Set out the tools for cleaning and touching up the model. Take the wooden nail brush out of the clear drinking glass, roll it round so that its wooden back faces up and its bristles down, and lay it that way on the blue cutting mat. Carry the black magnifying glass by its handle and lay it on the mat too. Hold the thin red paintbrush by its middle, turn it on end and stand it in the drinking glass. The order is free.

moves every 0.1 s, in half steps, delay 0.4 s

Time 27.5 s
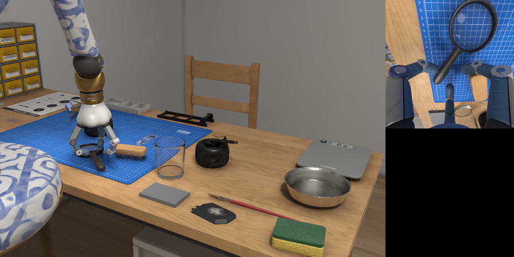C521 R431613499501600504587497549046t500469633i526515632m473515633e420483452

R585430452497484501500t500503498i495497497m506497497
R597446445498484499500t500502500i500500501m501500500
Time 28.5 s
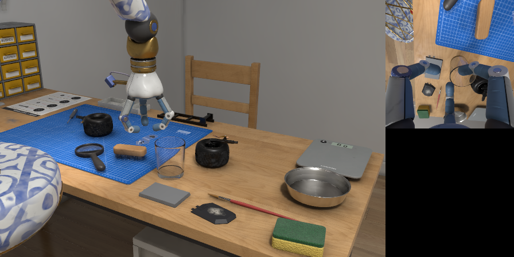C521 R471589476500600503573498568037t500473632i523513632m477513632e436470425

R608520438499484497500i500500501m500500501
R603540444498484499500i498499499m502499499
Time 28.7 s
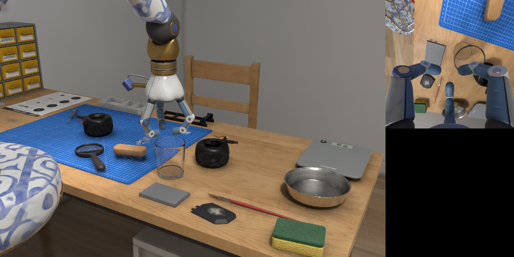C521 R483588469500600502569499572035t500474632i522513632m478513632e442472422

R593560450498484499500t500501500i500500501m500500501
R577574457499486497500i498499499m502498499
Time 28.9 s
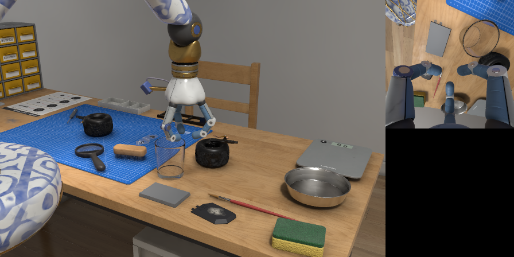C521 R492589463500600502566499575034t500475632i521512632m479513632e448475418

R559578466499486497500i500500501m500500501
R539566478499490497500
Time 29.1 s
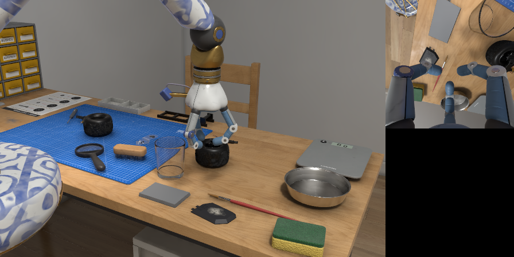C521 R507591455500600501560499580032t500476632i520512632m480512632e454479415

R524546488499494497500m499501500
R511522497
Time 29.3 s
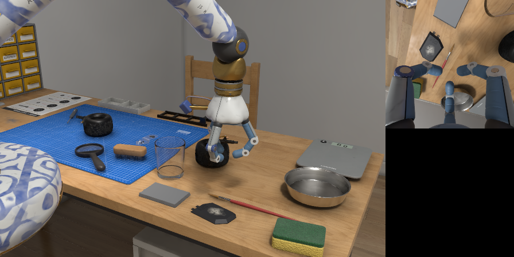C521 R517597449499600501555500583031t500476632i520512632m480512632e462487413

hold
hold
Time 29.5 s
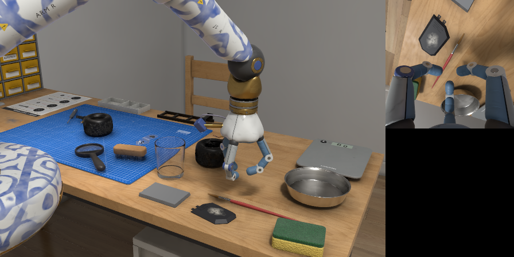C521 R524605444499600500551500586030t500477632i519511632m481511632e467495412

hold
R499516502500502500500
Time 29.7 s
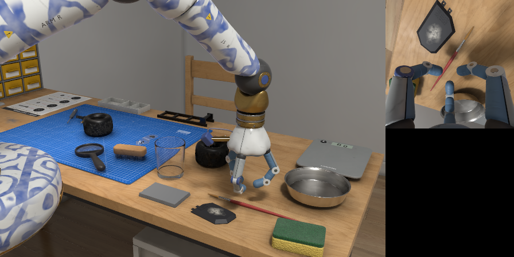C521 R527611443500600500549500587030t500477632i520512633m480512633e470499411

R501532503
R503542504500502500500
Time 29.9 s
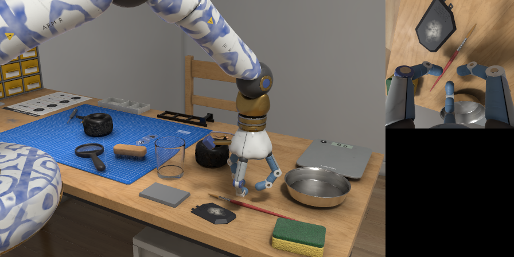C521 R527612443500600500548500587031t500477632i520512633m480512632e470500412

R501544503
R499536502
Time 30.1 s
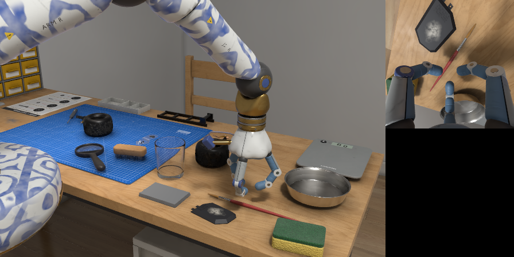C521 R527612443500600500548500587031t500477632i520512633m480512632e470500412

R500522500
R500510500
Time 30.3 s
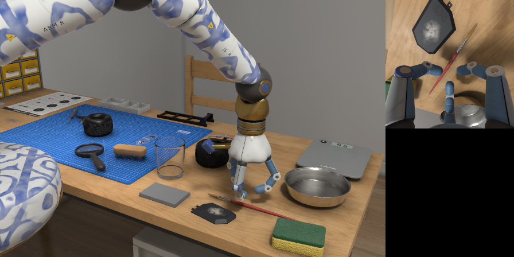C521 R527615443500600500549500587031t500477632i520512633m480512632e471502412

hold
R500500500500502500500
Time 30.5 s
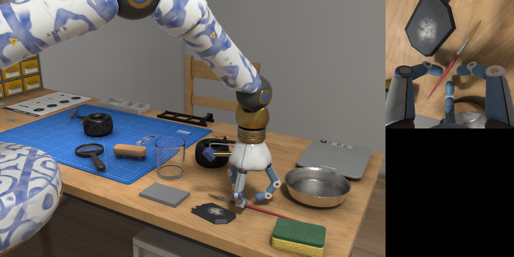C521 R528620443500600500550500587031t500477632i520512633m480512632e472506413

hold
hold
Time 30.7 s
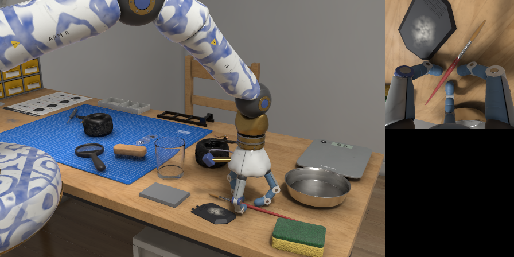C521 R527623443500600500550500587031t500477632i520512633m480512632e473508413

Rt500503500i498499500m502499500
Rt500505500i496498500m504498500
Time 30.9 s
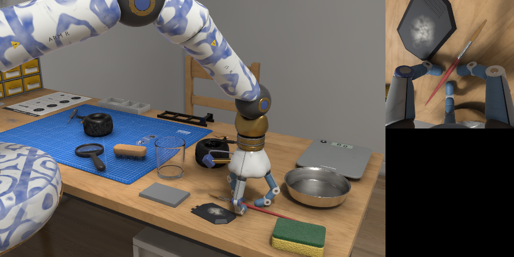C521 R527623443500600500550500587031t500477632i520511632m480512632e473508414

Ri496498500
Rt500504500i496498500m504498500
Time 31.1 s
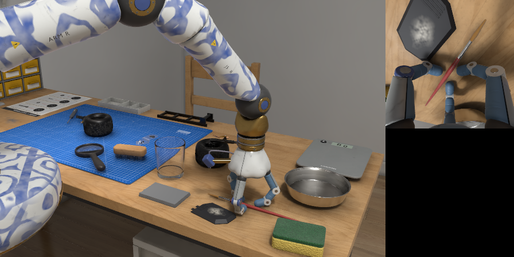C521 R527623443500600500550500586031t500477632i520511632m480512632e473508414

Rt500503500i496498500m504498500
Rt500503500i496498500m504497500
R500502500t500503500i496498500m504497500
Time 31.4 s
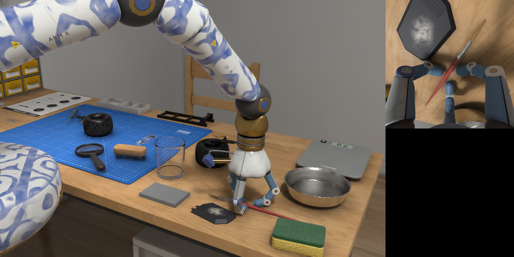C521 R527623443500600500550500586028t500478632i519511632m480511632e473508414

Rt500504500i496497500m504497500
Rt500504500i496498500m504498500
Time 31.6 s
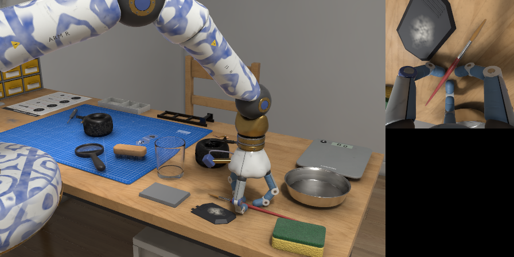C521 R527623443500600500550500586022t500481632i516509632m483510632e473508414

Rt500498500i496497500m504498500
Ri496497500m504497500
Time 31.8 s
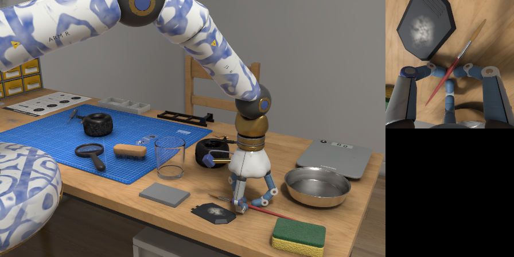C521 R527623443500600500550500586017t500484632i514508632m486508632e473508414

R500502500i496497500m504497500
Ri496497500m504497500
